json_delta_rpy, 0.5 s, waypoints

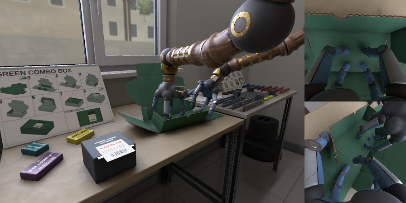R 579 -90 814, 10 76 -64, 100 -8 5, 195, tips 0 -108 178, 1 0 173, -1 110 179, -40 0 179. L 599 64 782, 0 0 -100, -62 79 0, 56, tips 0 38 179, 37 0 179, 0 -37 179, -38 0 179. Base. Camera 57 583 1067, 76 -59 -26, -62 -79 -1

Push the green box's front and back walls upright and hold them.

{"right": {"position": {"x": -2.6, "y": 17.7, "z": -2.0}, "rotation": {"roll": -0.4, "pitch": 1.1, "yaw": -2.2}, "grip": 0.95, "thumb": {"thumb_x": 0.0, "thumb_y": 0.8, "thumb_z": -0.1}, "index": {"index_x": -0.1, "index_y": 0.0, "index_z": 0.1}, "middle": {"middle_x": 1.7, "middle_y": -1.8, "middle_z": 0.7}, "ring": {"ring_x": -0.4, "ring_y": 0.1, "ring_z": 0.1}}, "left": {"position": {"x": -7.1, "y": 0.9, "z": -17.1}, "rotation": {"roll": 0.1, "pitch": -0.2, "yaw": 0.0}, "grip": 0.30, "thumb": {"thumb_x": 0.0, "thumb_y": -0.4, "thumb_z": -0.2}, "index": {"index_x": 0.5, "index_y": -0.1, "index_z": -0.2}, "middle": {"middle_x": -0.6, "middle_y": -3.0, "middle_z": 0.7}, "ring": {"ring_x": -0.6, "ring_y": -0.5, "ring_z": 0.8}}, "base": {"forward": -0.3, "left": 0.1, "turn_left": 0.0}}
